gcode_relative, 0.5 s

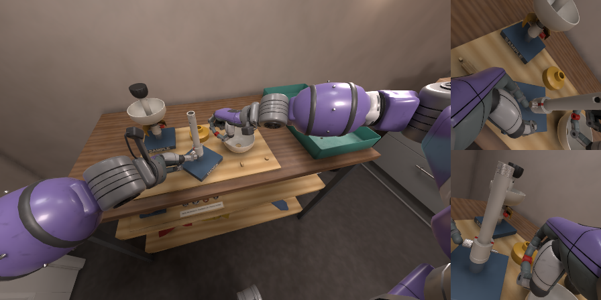R 555 -162 96, 22 32 -92, 89 33 32, 2, tips 18 34 106, 19 57 108, 6 45 63, -10 43 56. L 491 -53 99, 19 -89 -41, -70 -42 57, 16, tips 15 -25 124, 15 -69 126, 7 -44 74, -10 -40 66. Base. Head -24 47. Camera 177 -32 447, 62 -27 -73, -40 -92 0

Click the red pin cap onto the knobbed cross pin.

T1 G91 G1 X-1.3 Y33.3 Z-16.5 A0.7 B-1.8 C1.5 S0.0
T2 G91 G1 X0.0 Y0.0 Z0.0 A0.0 B0.0 C0.0 S15.6
